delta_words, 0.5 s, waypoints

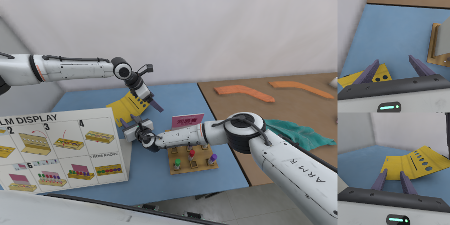R -227 477 387, -64 31 71, 77 15 63, 47. L -69 418 454, 38 88 28, 48 7 -88, 109. Base. Head 8 48. Camera 498, 0 74 67, 100 0 0

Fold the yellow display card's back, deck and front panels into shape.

R right 1 down 12 near 1 tipnear 2 open 1 L right 19 down 62 away 18 tipnear 14 ccw 1 tipleft 17 close 1 B500500500 E499500
